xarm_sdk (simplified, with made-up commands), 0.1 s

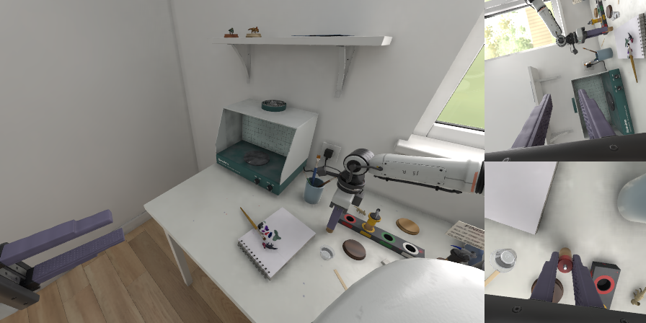R 291 -546 47, -1 0 -100, 26 -96 0, 23. L 430 27 312, 0 -100 0, 8 0 -100, 45. Base. Head -35 34. Camera 143 -51 580, 68 -47 -56, -57 -82 0
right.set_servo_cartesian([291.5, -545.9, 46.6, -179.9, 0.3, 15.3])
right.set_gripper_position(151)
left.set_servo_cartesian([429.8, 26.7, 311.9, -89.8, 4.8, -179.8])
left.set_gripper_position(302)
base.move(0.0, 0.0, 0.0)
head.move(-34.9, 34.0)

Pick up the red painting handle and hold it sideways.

right.set_servo_cartesian([291.5, -545.9, 63.6, -179.9, 0.3, 15.3])
right.set_gripper_position(2)
left.set_servo_cartesian([429.8, 26.7, 311.9, -90.0, 4.8, -179.9])
base.move(-0.2, 0.0, 0.0)
